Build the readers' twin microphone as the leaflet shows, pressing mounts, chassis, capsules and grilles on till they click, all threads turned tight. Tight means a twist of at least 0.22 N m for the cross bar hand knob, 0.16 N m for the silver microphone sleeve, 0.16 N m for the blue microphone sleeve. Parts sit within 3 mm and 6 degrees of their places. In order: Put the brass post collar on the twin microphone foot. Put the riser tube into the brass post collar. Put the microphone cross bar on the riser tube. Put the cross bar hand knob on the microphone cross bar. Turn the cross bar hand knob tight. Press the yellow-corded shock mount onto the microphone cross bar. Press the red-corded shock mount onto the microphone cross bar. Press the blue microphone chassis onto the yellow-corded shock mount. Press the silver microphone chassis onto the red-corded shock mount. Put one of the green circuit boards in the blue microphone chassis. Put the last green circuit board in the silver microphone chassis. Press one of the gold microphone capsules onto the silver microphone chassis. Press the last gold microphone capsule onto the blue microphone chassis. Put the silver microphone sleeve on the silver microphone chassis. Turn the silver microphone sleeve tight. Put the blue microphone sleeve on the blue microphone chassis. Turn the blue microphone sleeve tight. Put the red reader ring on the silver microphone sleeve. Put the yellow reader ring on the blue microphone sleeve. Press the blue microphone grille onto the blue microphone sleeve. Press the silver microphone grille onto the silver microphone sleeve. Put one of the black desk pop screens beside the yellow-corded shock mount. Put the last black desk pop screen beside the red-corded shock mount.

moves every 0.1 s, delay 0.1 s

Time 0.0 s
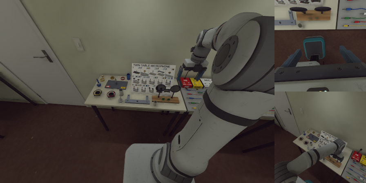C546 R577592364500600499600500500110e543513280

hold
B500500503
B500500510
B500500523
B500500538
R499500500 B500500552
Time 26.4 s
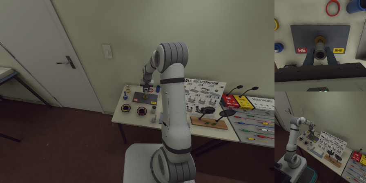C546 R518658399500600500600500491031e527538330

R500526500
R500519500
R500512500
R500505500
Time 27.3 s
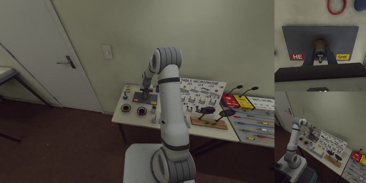C546 R518669399500600500600500491034e526543334

hold
hold
hold
hold
hold
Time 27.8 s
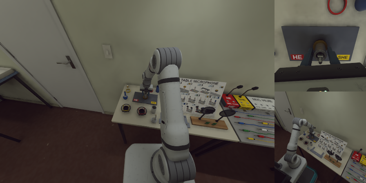C546 R518669399500600500600500491040e527543334

R500488499
R500476499500501500500
R500463497500506500500
R501458493500511500500
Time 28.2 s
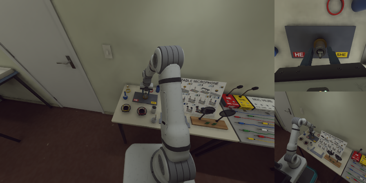C546 R518661398500600500599500488040e527538330

R503459486500516500500
R506465478500519500504
R511474472500520500500
R516482468499520500505
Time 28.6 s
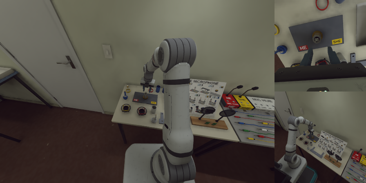C546 R520646390500600501593500464044e529529318

R520490467499520500500
R523496466499520500503
R527502466500520500500
R529506466500520500500
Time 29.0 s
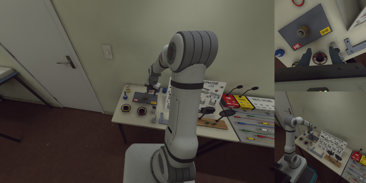C546 R530644377500600500579500439050e534522307

R530510467500520500500
R530512468500520500505
R531514469500520500500
R531516469499520500500
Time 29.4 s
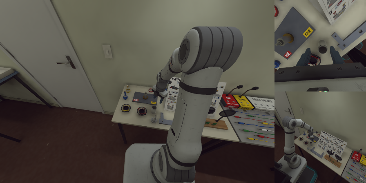C546 R542649364500600500558500419055e539520302

R530517470499520500500
R529518471500520500505
R528518472500520500500
R527518473500520500500
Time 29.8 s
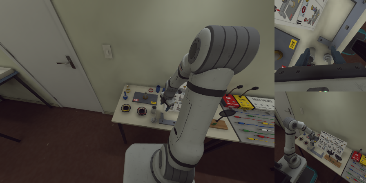C546 R554656352500600500533500406060e544520301

R526518474500520500500
R526518473500520499500
R526518473500520499500
R525518474500520500500
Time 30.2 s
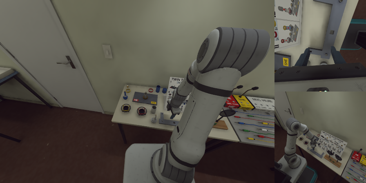C546 R565663341500600500505500400060e551521302

R522516478500517500500
R519513482499513500500
R511508490499508499500
R504503496
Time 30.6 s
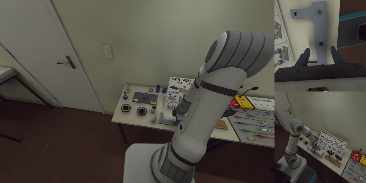C546 R572669333500600500485500401060e557523304

R500500499500500500500
hold
hold
R500510500
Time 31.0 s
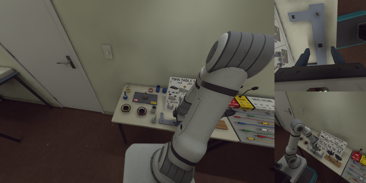C546 R572669333500600500485500401060e557523304

R500521500
R501528500
R501526500
R500516499
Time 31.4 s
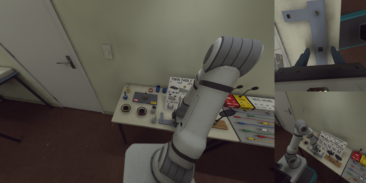C546 R573679333500600500485499401060e562529313

hold
hold
R500499500501500500469
R500500500
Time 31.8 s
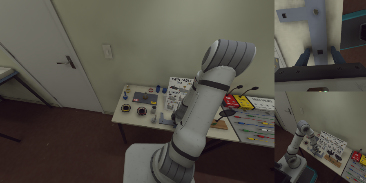C546 R573680333500600500485500401059e563530314

hold
hold
hold
hold
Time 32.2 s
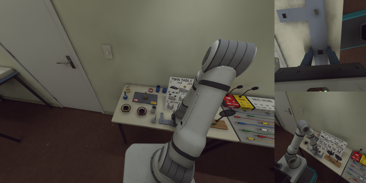C546 R573680333500600501485500401040e563530314

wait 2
R500488500499495500500
R499475501499489499500
R498459503500478499500
R497450505501469500500
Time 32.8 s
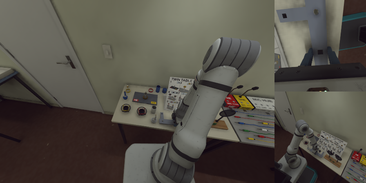C546 R572674333500600499496499400040e558524306

R496448508500465500500
R493451511500464500500
R490457515500464500500
R487463517500464500500
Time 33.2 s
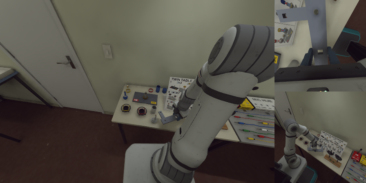C546 R570654337500600500545500411040e548516289

R484469520500464500500
R480474523500464500500
R477479525500464500500
R475484526501464500500
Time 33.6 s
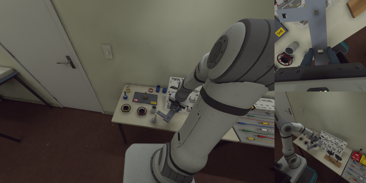C546 R563642345500600499583499444040e543515285

R472489526501464500500
R469493527500464500500
R467496528500464500500
R467499530500464501500
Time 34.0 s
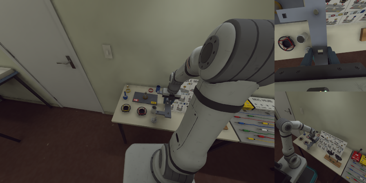C546 R551638356501600500600499493040e540516290

R467503531500464501500
R466505532500464500500
R467508533501464500500
R468509535501464500500
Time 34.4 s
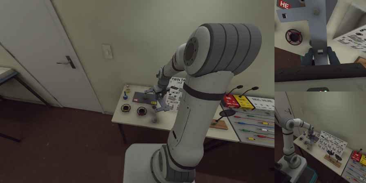C546 R537640369501600500590500544040e536519301

R471511537500464501500
R472512540500464500500
R475513542500464500500
R478512543500465500500
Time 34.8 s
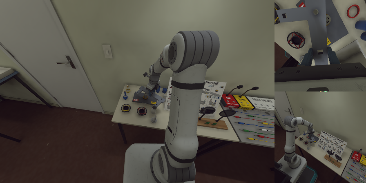C546 R525645384500600500556500583040e531527315

R482511537500470500500
R487508528501477500500
R492503514501487501500
R498499505
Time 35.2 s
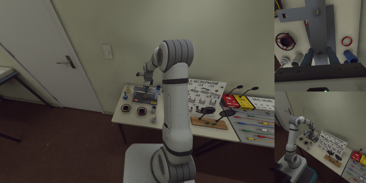C546 R518650398500600500520500598040e528534324

hold
hold
R500507499
R500514499
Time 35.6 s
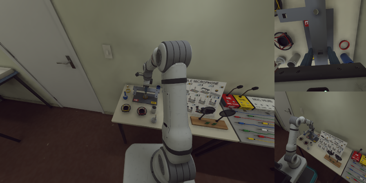C546 R518650399500600500519500598040e528534325

R500516499499500500500
R500511499
R500508499
R500508499
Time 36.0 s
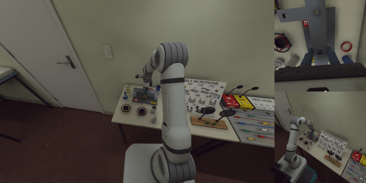C546 R518656398500600499519501598040e528537328

R500508500
R500508500
R500508500
R500508500
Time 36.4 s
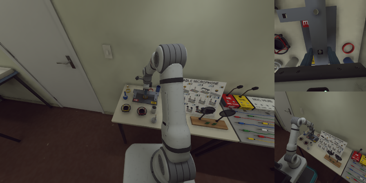C546 R518660398500600500519501598040e527539330

hold
hold
R500501499500500500510
R500501499500500500508
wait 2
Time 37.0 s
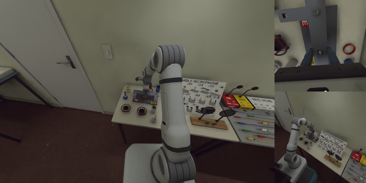C546 R518662398500600499519501598040e527539331

hold
hold
hold
R500500500
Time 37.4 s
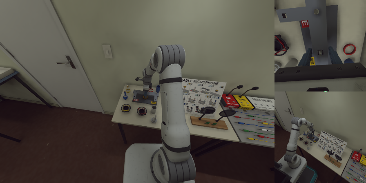C546 R518662398500600499519501598048e527539331

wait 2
R500498500
R500493500e500493500
R500485500e500485500
R500477500e500478499
R500472500e500475497
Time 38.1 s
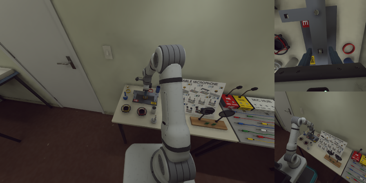C546 R518661398500600499519501598048e527538331

R500473500e500475497
R500476500e500477499
R500480500e500479500
R500480500e500479500
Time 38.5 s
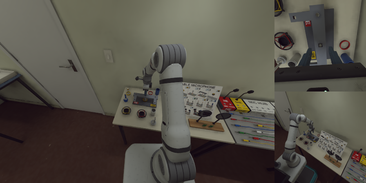C546 R518660398500600499519501598048e527537330

R500479499e500479500
R500478499e500478500
R500478500e500478500
R500480500e500479501
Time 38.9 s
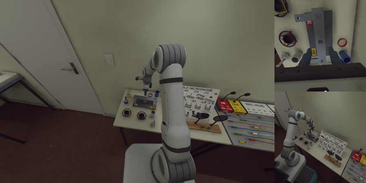C546 R518660398500600499519501598048e527537330

R500484500e499481503
R500491500e499488503
hold
hold
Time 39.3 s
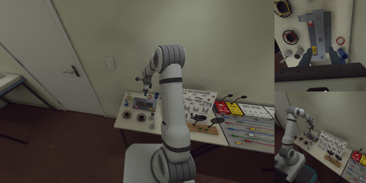C546 R518662398500600499519501598048e527540331

hold
hold
R509503505501500499503
R520509512
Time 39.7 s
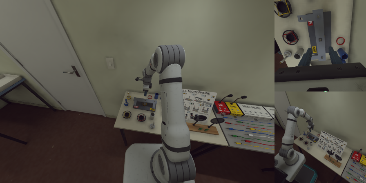C546 R518662398500600500519501598048e527540331

R533516520
R542520524500501500500
R546522526
R546521525500502499500
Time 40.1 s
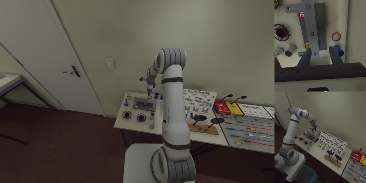C546 R532669407500600500519500598051e535548339

R542520521500502499500
R539518518501503500500
R540518514501503500500
R542518511501504500500
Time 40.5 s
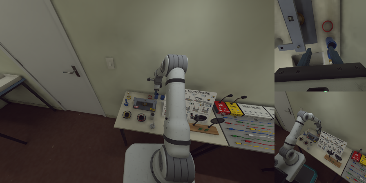C546 R549677415500600500523500597051e544557346

R542517507500505501500
R541513503500505501500
R540510498501506501500
R541509494501506501500
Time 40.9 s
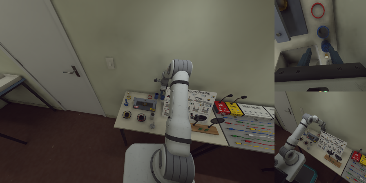C546 R566684418499600500529500596051e554564348

R542508493501507502500
R543508492501508502500
R543508492501508502500
R543508492501509501500
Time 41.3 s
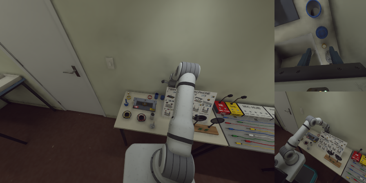C546 R583687415496600502539500592051e565567347

R543509494501510501500
R542512494501512501500
R540513495501512501500
R538514496500513501500
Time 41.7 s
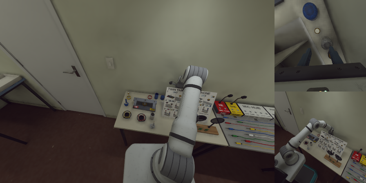C546 R600691413495600504552500585051e575573346

R533513497500512500500
R526512498500510500500
R514507499501506500500
hold
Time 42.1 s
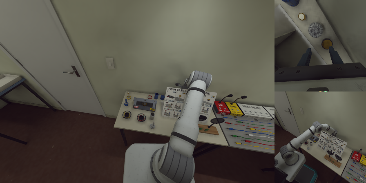C546 R613697412494600504565500576051e582579345

R500499500500500499500
hold
hold
R501503501500507500500
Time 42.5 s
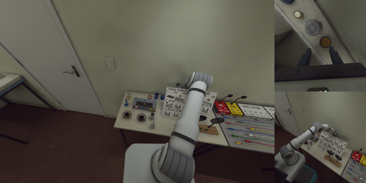C546 R613697412495600505565500576051e582579346

R501505503499513500500
R502507504499517499500
R502507504499518499500
R502508504499518499500
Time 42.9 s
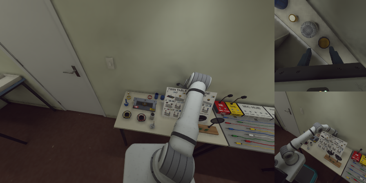C546 R614699413497600504578500563051e581582347

R502509505499518499500
R501511505498518499500
R501512506498517499500
R499514504499512500500
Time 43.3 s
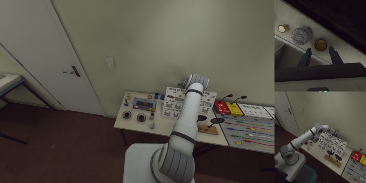C546 R614703415499600502591500541051e581587349

R499514503500507500500
R499509501500503500500
hold
hold
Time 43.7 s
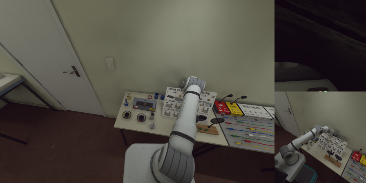C546 R614708416499600502595500532051e581591350

R500499500500500500483
hold
hold
hold
